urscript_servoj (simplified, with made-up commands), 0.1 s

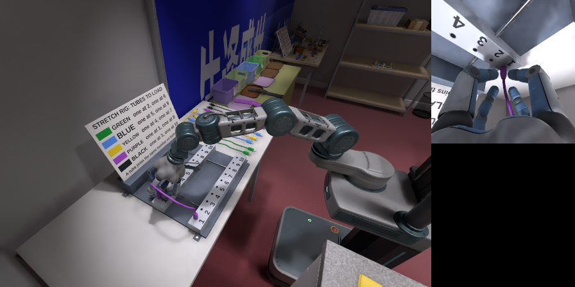R joints -4 -31 61 44 -4 47 -47, 757 394 898, 36 30 -88, 2 94 33, 37, tips 0 -26 158, 26 0 157, 0 30 157, -27 0 158. Torso joints 559. Base. Camera 384 711 1515, 31 -69 -66, -91 -42 1
servoj([-0.0662, -0.5330, 1.0585, 0.7763, -0.0662, 0.8149, -0.8288])
rq_move(196)
set_thumb([0.000, -0.026, 0.158])
set_index([0.026, 0.000, 0.157])
set_middle([0.000, 0.030, 0.157])
set_ring([-0.027, 0.000, 0.158])
set_torso([0.559])
set_base([0.000, 0.000, 0.0000])

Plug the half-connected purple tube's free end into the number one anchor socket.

servoj([-0.0554, -0.5454, 1.0465, 0.7913, -0.0655, 0.8122, -0.8279])
rq_move(195)
set_middle([0.000, 0.030, 0.158])
set_base([0.000, 0.000, 0.0002])
